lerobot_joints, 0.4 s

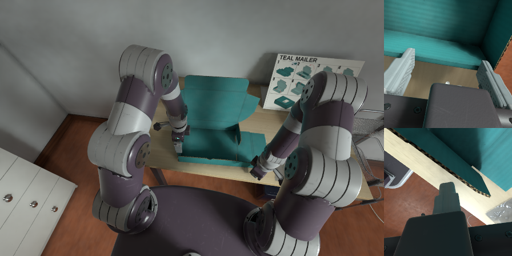R joints 9 35 23 129 -1 -8 -62, 301 -229 774, 1 0 -100, 81 -59 0, 0. L joints -10 30 19 114 -1 16 -74, 386 130 828, 0 1 -100, -100 -8 0, 93. Torso joints 664. Base. Camera 9 10 1528, 54 9 -83, 17 -99 0
{"right_j1.pos": 9.4, "right_j2.pos": 35.3, "right_j3.pos": 23.2, "right_j4.pos": 129.3, "right_j5.pos": -1.2, "right_j6.pos": -8.1, "right_j7.pos": -61.9, "right_grip.pos": 0, "left_j1.pos": -10.3, "left_j2.pos": 30.3, "left_j3.pos": 19.2, "left_j4.pos": 114.5, "left_j5.pos": -1.2, "left_j6.pos": 16.0, "left_j7.pos": -74.1, "left_grip.pos": 99, "t1.pos": 664.3, "forward.pos": 0.0, "left.pos": 0.0, "turn_left.pos": 0.0}

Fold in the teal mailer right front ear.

{"right_j1.pos": 6.5, "right_j2.pos": 40.1, "right_j3.pos": 17.3, "right_j4.pos": 122.7, "right_j5.pos": -1.2, "right_j6.pos": -0.3, "right_j7.pos": -48.7, "right_grip.pos": 0, "left_j1.pos": -10.4, "left_j2.pos": 30.4, "left_j3.pos": 21.5, "left_j4.pos": 113.6, "left_j5.pos": -2.9, "left_j6.pos": 13.5, "left_j7.pos": -72.4, "left_grip.pos": 100, "t1.pos": 666.2, "forward.pos": 0.0, "left.pos": 0.0, "turn_left.pos": 0.0}
